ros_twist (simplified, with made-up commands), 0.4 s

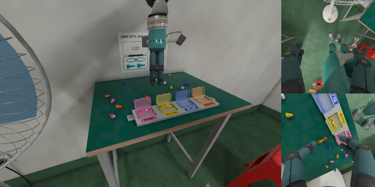R 373 -346 109, -11 4 -99, -60 80 9, 59, tips 0 -39 145, 12 37 147, -12 38 146. L 259 169 317, 0 0 -100, 0 -100 0, 126, tips 0 75 145, 12 -74 147, -12 -74 147. Base. Head -45 31. Camera 171 -64 247, 61 -61 -51, -71 -71 0

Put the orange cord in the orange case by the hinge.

right_twist: {linear: {x: 0.081, y: -0.008, z: -0.075}, angular: {x: -0.13, y: -0.09, z: 1.41}}
right_gripper: {position: 0.059}
right_thumb: {thumb_x: 0.000, thumb_y: 0.000, thumb_z: 0.000}
right_index: {index_x: 0.000, index_y: 0.000, index_z: 0.000}
right_middle: {middle_x: 0.000, middle_y: 0.000, middle_z: 0.000}
left_twist: {linear: {x: 0.000, y: 0.000, z: 0.000}, angular: {x: 0.00, y: 0.00, z: 0.00}}
left_gripper: {position: 0.126}
left_thumb: {thumb_x: 0.000, thumb_y: 0.000, thumb_z: 0.000}
left_index: {index_x: 0.000, index_y: 0.000, index_z: 0.000}
left_middle: {middle_x: 0.000, middle_y: 0.000, middle_z: 0.000}
cmd_vel: {linear: {x: 0.000, y: 0.000}, angular: {z: 0.000}}
head: {pan: 0.00, tilt: 0.00}
